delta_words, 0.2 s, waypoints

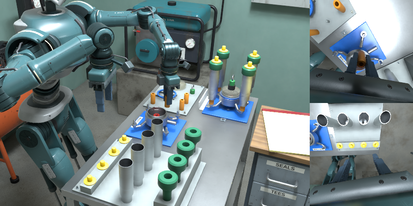R -141 510 896, 1 100 0, -20 0 -98, 62. L 65 662 1189, 0 100 0, 36 1 -93, 21. Base. Camera 783, 1 49 87, 100 -2 0

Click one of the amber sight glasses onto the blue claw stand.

R right 0 tipaway 0 L left 3 near 52 tipright 1 close 21 B500500500
